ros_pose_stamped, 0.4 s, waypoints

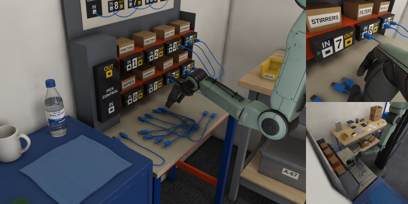R 620 -46 58, 41 28 -87, 56 -83 0, 12, tips 22 35 129, 23 79 131, 8 52 89, -14 48 79. Base. Camera -176 830 714, 63 -61 -48, -69 -72 2
pose: {position: {x: 0.6198, y: -0.0463, z: 0.0582}, orientation: {x: -0.925, y: -0.280, z: -0.244, w: 0.075}}
gripper: {position: 0.0118}
thumb: {thumb_x: 0.0221, thumb_y: 0.0346, thumb_z: 0.1287}
index: {index_x: 0.0234, index_y: 0.0786, index_z: 0.1308}
middle: {middle_x: 0.0077, middle_y: 0.0523, middle_z: 0.0894}
ring: {ring_x: -0.0136, ring_y: 0.0485, ring_z: 0.0794}
base: {forward: 0.0000, left: 0.0000, turn_left: 0.000}

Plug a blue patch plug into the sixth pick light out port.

pose: {position: {x: 0.6168, y: -0.0442, z: 0.0357}, orientation: {x: -0.925, y: -0.281, z: -0.245, w: 0.077}}
gripper: {position: 0.0115}
thumb: {thumb_x: 0.0224, thumb_y: 0.0347, thumb_z: 0.1286}
index: {index_x: 0.0239, index_y: 0.0786, index_z: 0.1308}
middle: {middle_x: 0.0077, middle_y: 0.0524, middle_z: 0.0896}
ring: {ring_x: -0.0136, ring_y: 0.0485, ring_z: 0.0795}
